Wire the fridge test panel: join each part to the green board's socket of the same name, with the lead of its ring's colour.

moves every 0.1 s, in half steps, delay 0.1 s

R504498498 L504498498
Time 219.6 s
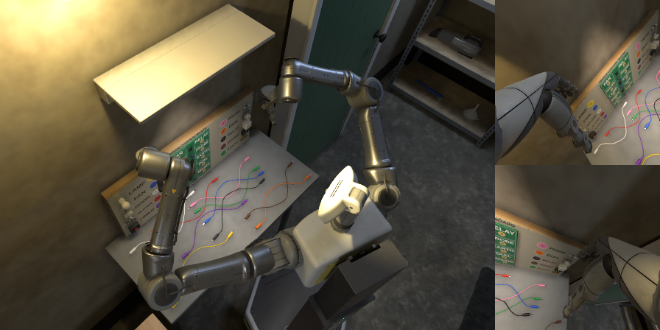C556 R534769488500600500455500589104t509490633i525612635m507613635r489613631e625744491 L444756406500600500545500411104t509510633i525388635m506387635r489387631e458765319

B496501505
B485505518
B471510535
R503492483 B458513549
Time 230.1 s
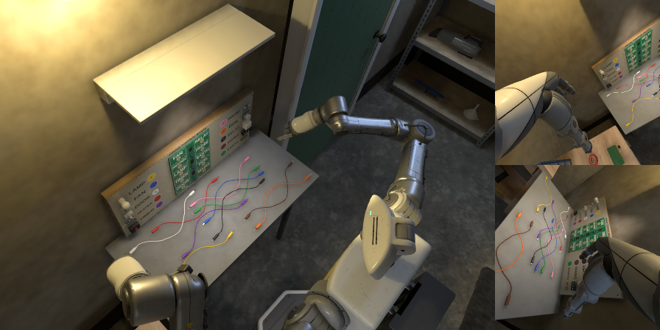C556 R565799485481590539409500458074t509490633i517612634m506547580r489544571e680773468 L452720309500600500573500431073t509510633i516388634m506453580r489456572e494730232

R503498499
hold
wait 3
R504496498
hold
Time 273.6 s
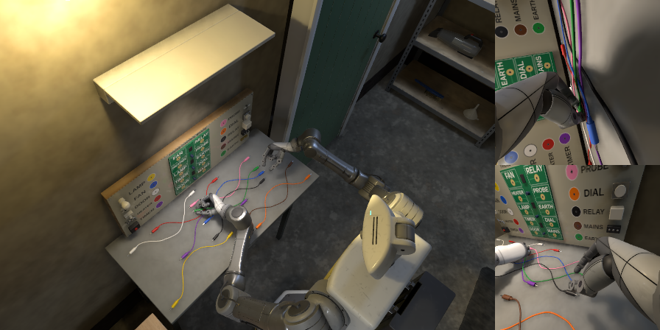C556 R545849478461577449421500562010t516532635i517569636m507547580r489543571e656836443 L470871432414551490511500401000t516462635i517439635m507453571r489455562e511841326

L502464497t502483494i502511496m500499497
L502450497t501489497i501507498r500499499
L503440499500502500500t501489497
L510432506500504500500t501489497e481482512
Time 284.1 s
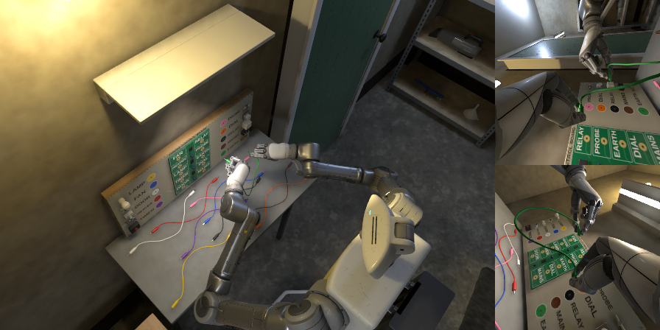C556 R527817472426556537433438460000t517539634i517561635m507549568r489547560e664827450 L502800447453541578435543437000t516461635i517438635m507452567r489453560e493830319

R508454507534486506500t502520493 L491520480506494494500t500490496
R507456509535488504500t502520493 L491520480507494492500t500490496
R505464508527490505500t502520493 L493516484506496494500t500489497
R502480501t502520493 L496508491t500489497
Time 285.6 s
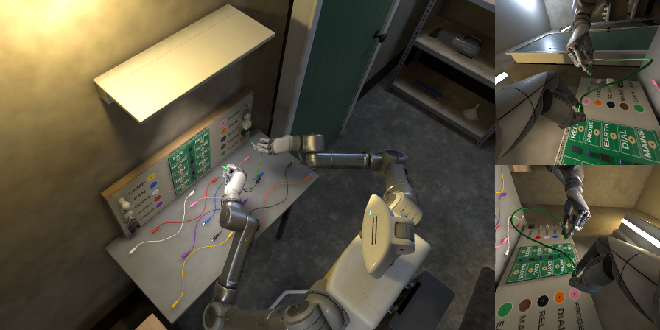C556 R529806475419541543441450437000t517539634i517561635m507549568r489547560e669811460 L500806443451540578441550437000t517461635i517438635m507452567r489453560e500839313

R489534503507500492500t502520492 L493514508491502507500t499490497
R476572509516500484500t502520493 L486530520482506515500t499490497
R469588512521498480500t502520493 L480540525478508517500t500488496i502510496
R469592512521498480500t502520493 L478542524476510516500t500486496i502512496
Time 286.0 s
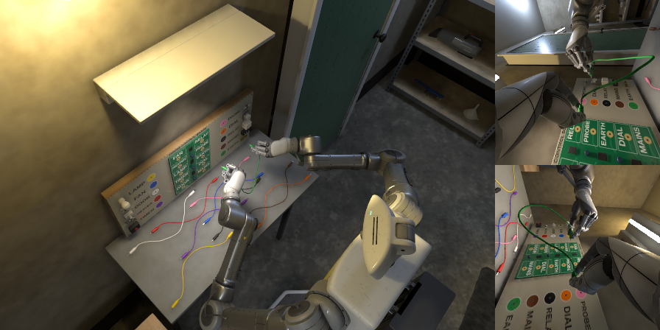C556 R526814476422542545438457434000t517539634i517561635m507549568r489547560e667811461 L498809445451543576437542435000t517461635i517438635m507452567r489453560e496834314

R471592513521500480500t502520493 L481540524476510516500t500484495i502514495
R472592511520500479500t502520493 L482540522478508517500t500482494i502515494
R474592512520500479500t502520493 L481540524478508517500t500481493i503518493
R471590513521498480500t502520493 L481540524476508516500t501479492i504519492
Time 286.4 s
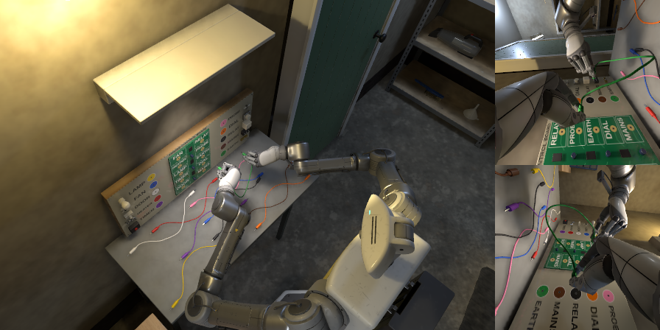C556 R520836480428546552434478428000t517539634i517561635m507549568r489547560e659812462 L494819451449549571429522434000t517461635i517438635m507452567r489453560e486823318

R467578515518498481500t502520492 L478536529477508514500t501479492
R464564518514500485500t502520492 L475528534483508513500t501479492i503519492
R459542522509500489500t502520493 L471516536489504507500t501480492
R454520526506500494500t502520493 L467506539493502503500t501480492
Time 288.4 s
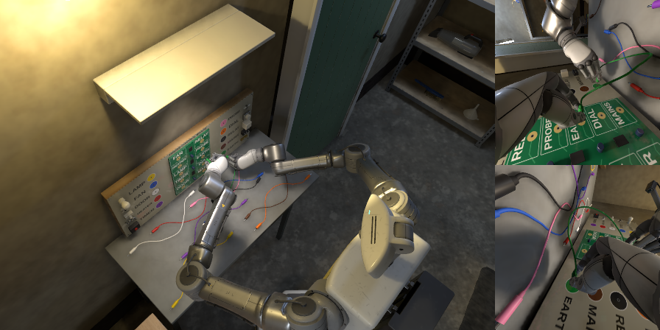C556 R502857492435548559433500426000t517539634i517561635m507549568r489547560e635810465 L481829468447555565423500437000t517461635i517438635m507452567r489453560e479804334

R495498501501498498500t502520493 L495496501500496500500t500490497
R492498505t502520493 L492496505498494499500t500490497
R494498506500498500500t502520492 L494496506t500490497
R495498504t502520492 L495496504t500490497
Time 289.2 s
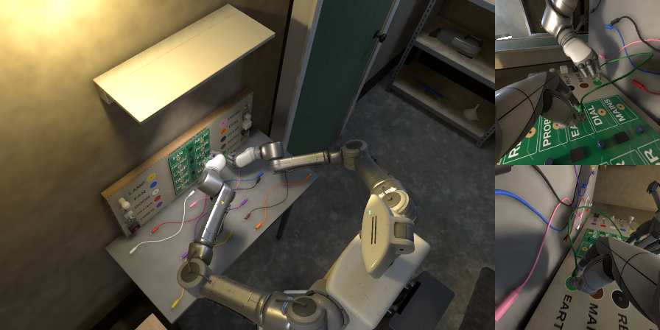C556 R500857494434548558434500425000t517539634i517561635m507549568r489547560e631807467 L478829470446555563424500435000t517461635i517438635m507452567r489453560e480803336

Rt502520493 Lt500487496i502512496
Rt502520493 Lt500485495i502514495
Rt502520493 Lt500483494i502516494
R497498501t502520492 L497498501t501480493i503518493
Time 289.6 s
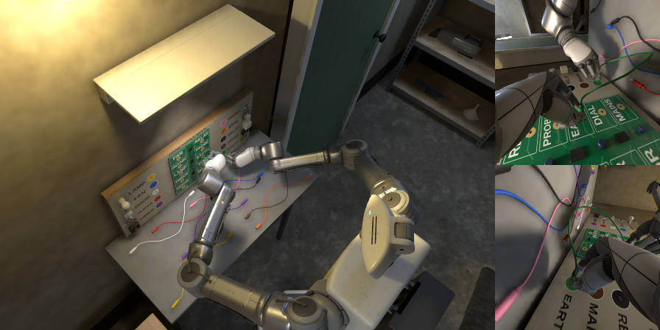C556 R500857494434548558434500425000t517539634i517561635m507549568r489547560e631807467 L478829470446555563424500435000t517461635i517438635m507452567r489453560e480803336

R493498503t502520492 L493498503t501479492i504519492
R490498506t502520493i503482493 L490498506t501479492
R489498507t502519493 L489500507t501479492
R491498507t502519493 L491500507t501480492
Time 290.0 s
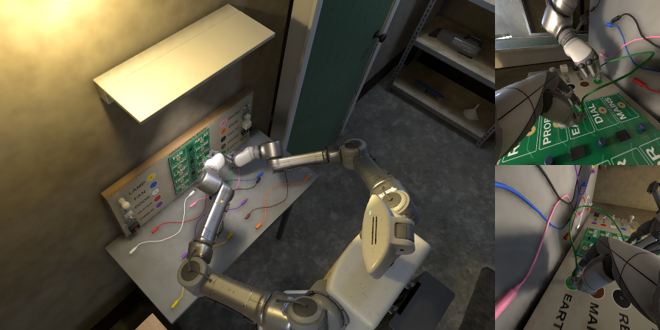C556 R499857495434548558434500425000t517540634i517561635m507549568r489547560e630806467 L477829471446555563424500434000t517460634i521439635m507452567r489453560e480802337

Rt502519493 Lt501480493
Rt501511496i502489496 Lt500489497i499511496
R496500502t500501500i500499500 L496502502t500499500i500501500
Rt500499500i500501500 L497502501t500501500i500499500
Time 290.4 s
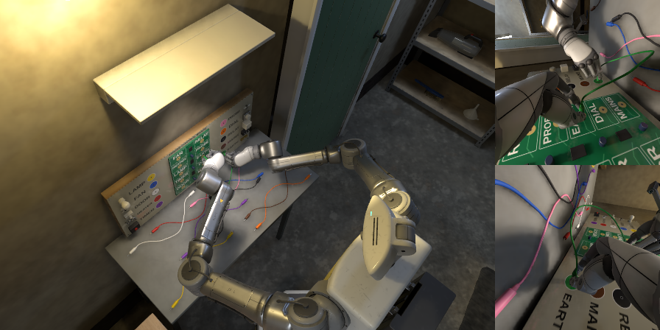C556 R499857495434548558434500425000t517539634i517562635m507549568r489547560e629805467 L477829471446555563424500435000t517461634i521438635m507452567r489453560e480801337

hold
Rt500499500i500500499 Li500499500
Ri500501500 Lt500500499
R503496495t499496500i499504500 Lt499503500i500496500
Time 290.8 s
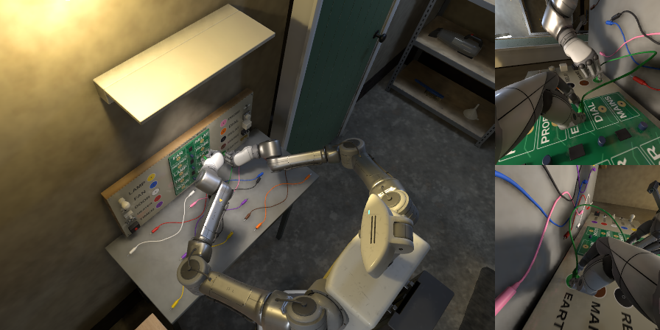C556 R498857496434548558434500425003t516537634i517564635m507549568r489547560e629805468 L476829472446555563424500434002t516462635i521436636m507452567r489453560e480801337

Ri499504500 Lt499504499
Rm500499502r500499502
Rt500499500m500501504r500498505 Lt500502500i498499500m500501506r500502505
Rm500500505r500499506 Li497500500
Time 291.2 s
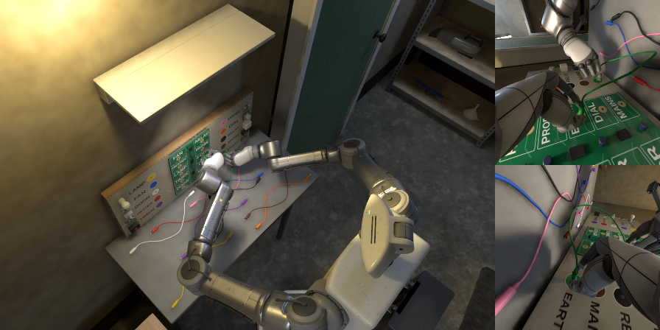C556 R498857496434548558434500425008t516534634i516568635m507548569r489546561e629805468 L476829472446555563424500435008t516466634i521433636m507452568r489453560e480801337

R503498495m500497506r500499506 L503496495i497500500m500499508r500501506
Rm500498507r500499505 Li498500500m500500507r500501506
Rr500498505 Lr500501505
Rm500501504 Li499500500m500501504r500501504
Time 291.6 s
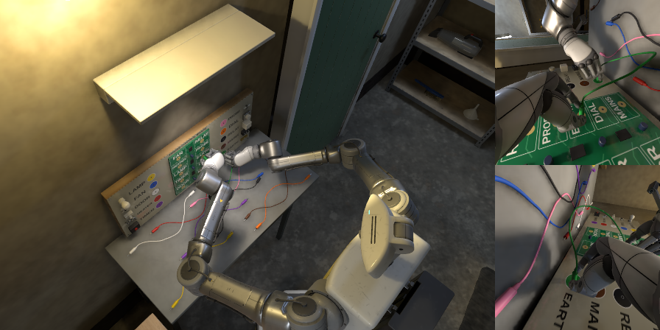C556 R498857495434548558434500425008t516533634i516568636m507546577r489544569e629806467 L477829472446555563424500435008t516467634i518432636m507452577r489456568e480801337

hold
hold
R502498492 L507500492502496504500
R508498486502502501500 L514502488506492506500
R512498484 L519502484506492506500
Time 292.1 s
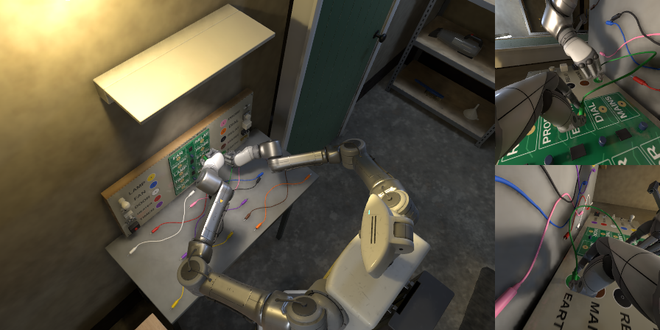C556 R499857495434548558434500425008t516533634i516568636m507547580r489543571e630806467 L477829471444554563425500434008t516467634i517432636m507453580r489456571e480803337

R511498486500502500500 L519502484506490506500
R510498487502504501500 L516502484508490507500
R510500487 L515504486508490507500
R506500490 L511502490
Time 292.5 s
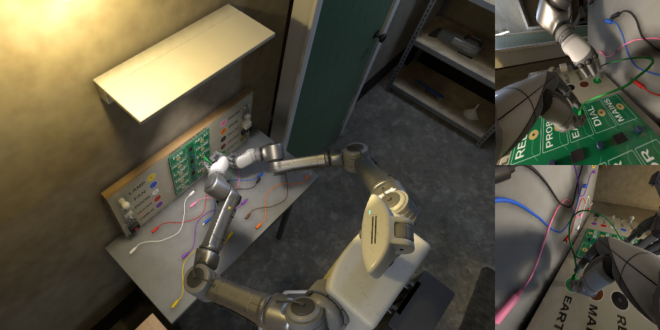C556 R501857493435547560432500426008t516533634i516568636m507547580r489543571e633811465 L480830468438549561430500429008t516467634i517432636m507453580r489456571e485813334

R503498495
hold
Rt500501500i500498500 Lt500499500i500502500
Rt501505500i501495500 Lt501495500i500505500
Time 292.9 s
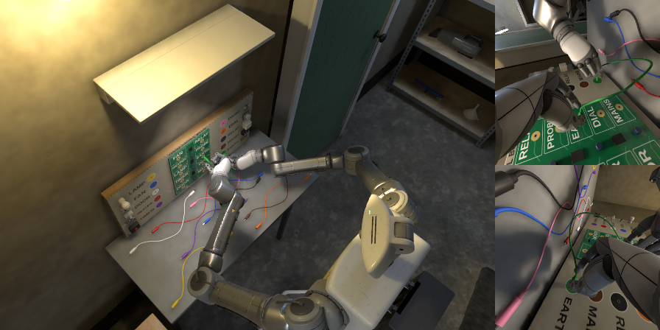C556 R502857492435547560432501427008t516533634i516568636m507547580r489543571e634812464 L481830467435547560432500427008t516467634i517432636m507453580r489456571e488817334

Ri501495500 Li500506500
Rt501504500i501495500 Lt501496500i501506500
Rt500504500i500495500 Lt501496500i501506500
Rt500504500i500495500 Lt501496500i501506500
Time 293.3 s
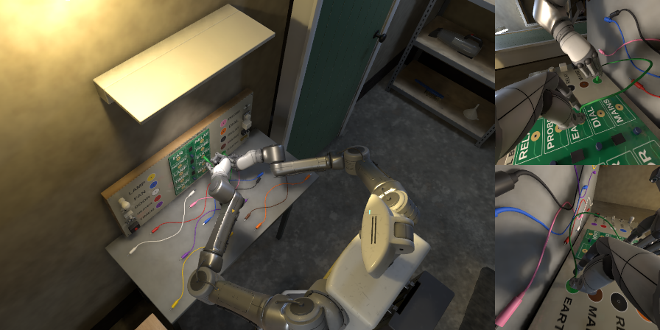C556 R502857492435547560432501427000t517538634i517562636m507547580r489543571e634812464 L482830467435547560432500427000t517462634i517439636m507453580r489456571e488817334

Rt501504500i501495500 Lt501496500i501505499
Rt500501500i501496500 Lt500497499i500505498
Rt500506498i501493498r500500499 Lt501491497i501511496m500500498r500500498
Rt501512496i502487495m500500497r500500497 Lt501486496i502515495m500500496r500500497
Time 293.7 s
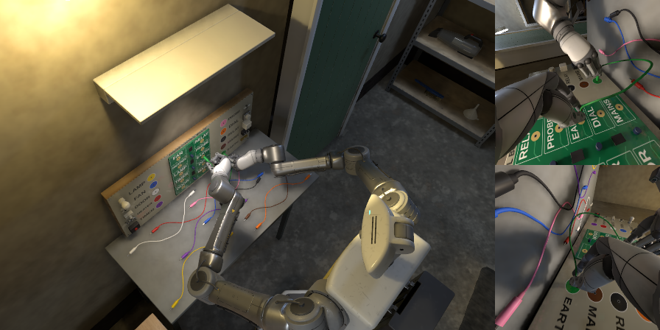C556 R502857492435547560432500427000t517540635i518559637m507547580r489543571e634812464 L481830467435547560432500427000t517460635i518442636m507453580r489456571e488817334

Rt501515495i502485494 Lt502486496i503515495r500500497
R497498501t501515495m500500496r500500497 L497496501t501486496m500500497r500500497
R495498504t501514496m500500497r500500497 L493496503t501486495i502515494m500500497r500500497
R491498507t501514496m500500497r500500497 L490496506t501486495m500500497r500500497
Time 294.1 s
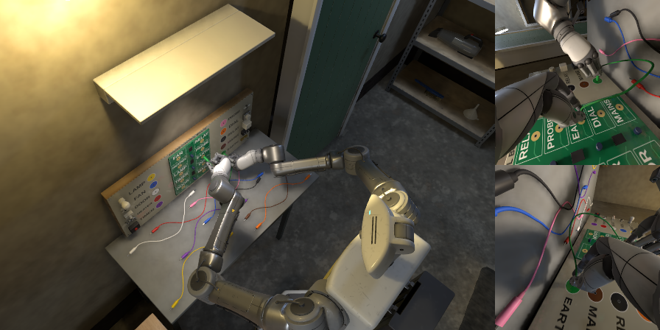C556 R502857492435547560432500427000t517541634i518558636m507547576r489543568e634812464 L482830468435547560432500427000t517460635i519443636m507453576r489456567e488816334

R489500510t501514496m500500497r500500497 L486498508t501486495m500500497r500499497
R486500512t501514495m500500497r500501497 L482500510t502485495m500500497r500499497
R482500515t501514495m500500497r500501497 L478500513t502485495m500500497r500499497
R482500515t501514495m500500497r500501497 L478500513t502485495m500500497r500499497
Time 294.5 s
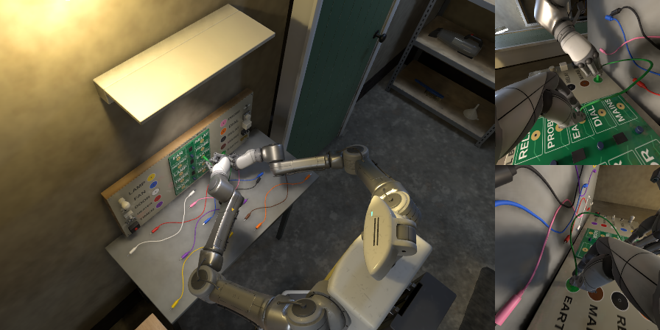C556 R501857493435547560432500427000t517541635i518558636m507547572r489544564e632811465 L480830469436547560432500427000t517460635i518444636m507453572r489455563e487815335

R482498515t501514496m500500497r500501498 L478500510t502485495m500500497
R482498515t501514496m500501497 Lt502485495m500499498r500499499
R482498515t501514495r500502499 Lt502485496m500499498r500499499
Rt501515495 Lt502485496m500499499
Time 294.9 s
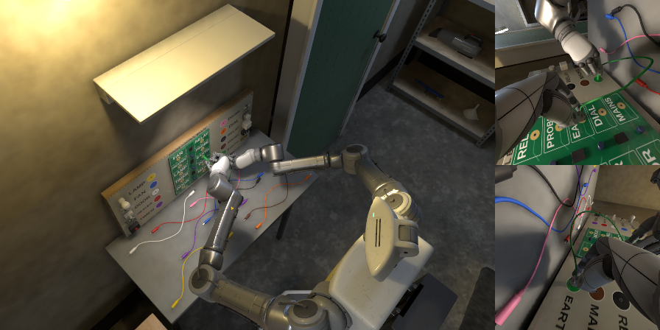C556 R500857493435547560432500427000t517541635i518558636m507548568r489545561e631810465 L480829469436547560431500427000t517460634i518443636m507452568r489454561e487814336

Rt501515495 Lt502485496
Rt501515495 Lt502485495
Rt501515495 Lt502485495
Rt501514495 Lt502486495i503515495
R492498505t501510497i502491497m500500502r500499502 L490500501t501490496i502510496m500500502r500501502
R504498493t500501499i500502499m500497505r500498506 L504496493t500499499i500499499m500503505r500502506
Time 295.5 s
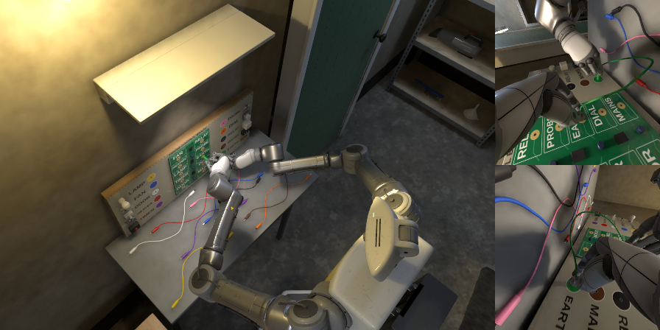C556 R500857493436547560432500427000t517541634i518557636m507548568r489547561e630810465 L480829469436547560432500427000t517460635i518443636m507451568r489454560e487814336

R518496481497500505500t499493500i499509500m499499510r500498507 L518494481503500499500t499506500i498491499m500500509r500502507
R534490467493500508500t499492500i498511500m500499506r500499506 L531490467508500495500t499507500i498489499r500501506
R545480459487500513500m500500503r500499505 L541486459513500489500t499507500i499489500m500500506r500501506
R550478460483500518500m500500502r500499504 L541486455518500485500t499503500i499495500m500501504
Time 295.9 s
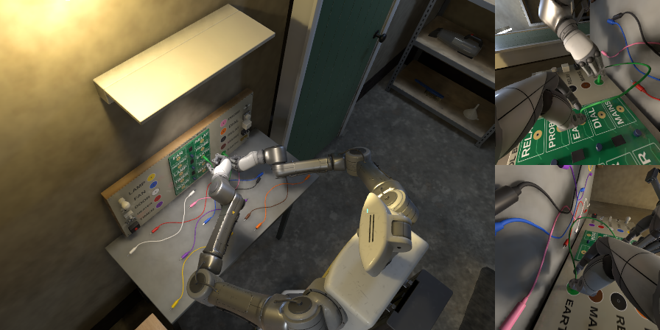C556 R504857489434547558432495427006t516534634i517566635m507547577r489544568e637814464 L484829465437547562432504427006t516465634i517434635m507452577r489456568e488818332

R550480460478500522500i500501500 L538488455522500483500
R550480463476500525500m500500502 L533492457525500478500i500501500
R550480463476500525500m500500502 L530492457526500476500
R551480461477500523500i500501500 L527492455525498478500t500502500i500499500
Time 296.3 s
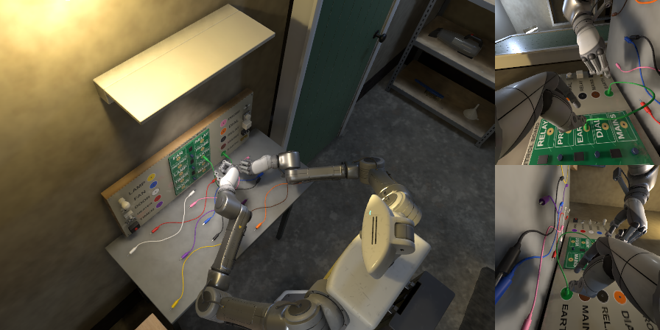C556 R516853481427545550434472430009t516532634i517568636m507547579r489543571e651821458 L493827456444545569434527430009t516467634i516431635m507453580r489457571e494830322

R554482453479502520500t500496500i500504500 L514494450520494482500t500504500i500496500
R552486445484502516500 L499498448514492485500
R538490436492506509500 L477506444505488491500
R519496432498510499500 L458512442499484497500
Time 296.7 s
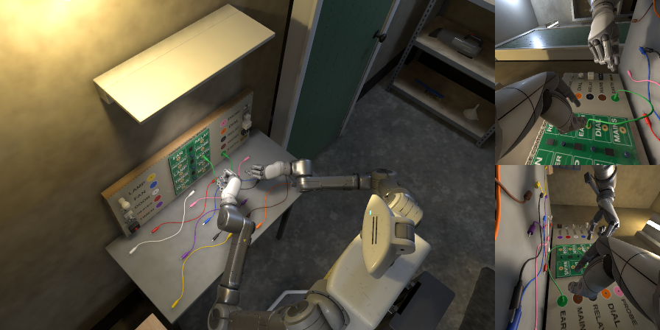C556 R527849470422542545438454436014t515529634i517572636m507547580r489543571e665829448 L494826446447543573442543431014t515471634i517428635m507453580r489457571e504842312

R492498428503516490500e482588398 L440518441494482499500
R470498426506520485500e443600377 L431520440490480501500
R452498425509526482500e406596365 L428520438486478503500
R439498426510530480500e380580361 L428518438486478503500
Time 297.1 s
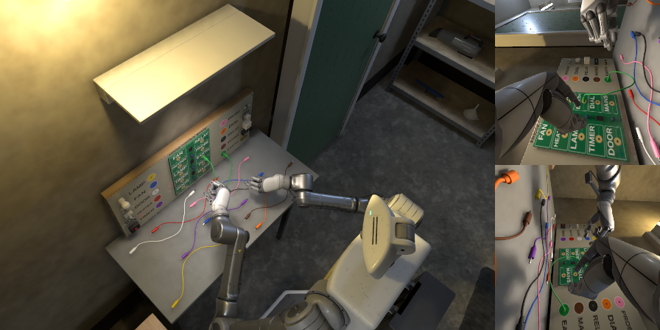C556 R524849455431547556427461443015t515528634i517572636m507547580r489543571e662846427 L481830433437547562452539422015t515471634i517427635m507453580r489457571e505844302

R434498428508532479500e372556372 L428520438486478503500
R430500426508530479500e376528403 L429520439488478504500
R430498426509530477500e385508438 L428520441488478504500
R430498426511530478500e390492467 L428520441486478503500
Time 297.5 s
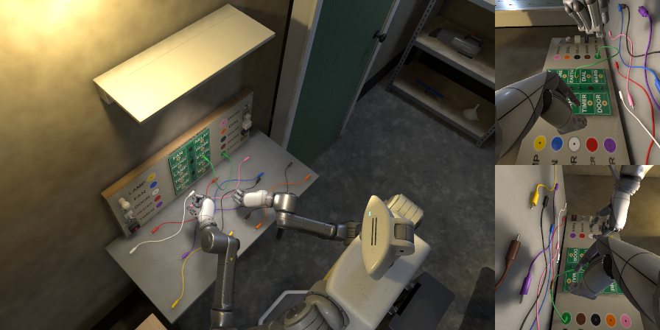C556 R511850441454552572411477460015t515528634i517572636m507547580r489543571e637859401 L464835419427551546465530412015t515471634i517427635m507453580r489457571e504843294

R430498430510530480500e393482492 L428520441486478503500
R432498438509528482500e391470511 L430520442486476503500
R432498457508522484500e395462528 L430520442486476503500
R431500482505518487500e401454541 L430518442486478503500
